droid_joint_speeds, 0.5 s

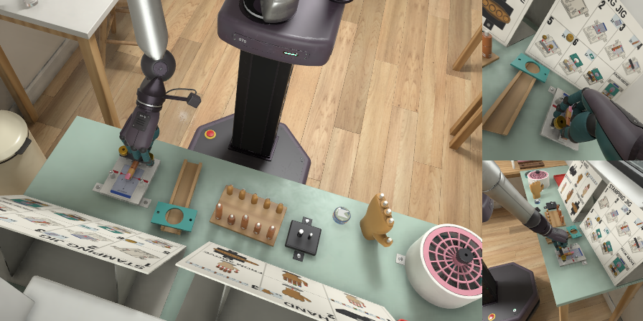R joints 70 62 34 123 3 -25 -56, 419 -180 54, 0 0 -100, 99 -10 0, 0, tips 0 36 124, 28 58 125, 6 45 69, -10 42 61, -22 41 55. Torso joints 747. Base. Camera 909 142 942, -53 -10 -84, -29 95 7

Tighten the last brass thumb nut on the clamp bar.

[0.00, 0.00, 0.00, 0.00, 0.00, 0.00, 0.00, 1.00, 0.013, -0.008, -0.001, -0.008, 0.009, 0.001, 0.000, 0.000, 0.003, 0.000, 0.000, 0.002, -0.001, 0.000, 0.003, 0.000, 0.000, 0.000, 0.000]
